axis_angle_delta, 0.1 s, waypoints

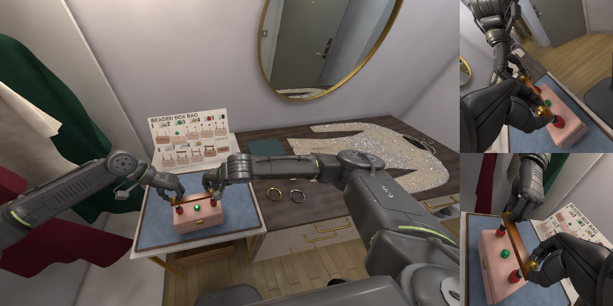R 437 -1 1051, -5 7 -100, 77 63 0, 17, tips 10 24 104, 20 53 106, 5 53 105, -8 36 47, -18 35 43. L 430 132 1051, -9 0 -100, 1 100 0, 17, tips 14 -24 104, 21 -55 106, 5 -52 105, -8 -35 47, -18 -35 43. Base. Camera 133 -14 1539, 70 -12 -71, -17 -98 0

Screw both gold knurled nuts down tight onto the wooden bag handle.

right position: 0.1 0.0 1.1; rotation: -0.06 0.07 -1.00 0.7; gripper: 3.0; thumb: 0.1 -0.8 0.0; index: 0.0 0.9 0.0; middle: 0.0 0.9 0.0; ring: 0.0 -0.1 0.2; little: 0.1 -0.2 0.1
left position: 0.1 0.0 1.1; rotation: 0.32 0.05 0.95 0.3; gripper: 3.1; thumb: -0.1 0.8 0.0; index: 0.0 -0.9 0.0; middle: 0.0 -0.9 0.0; ring: 0.0 0.1 0.3; little: 0.0 0.0 0.1
base: 0.0 0.0 0.0
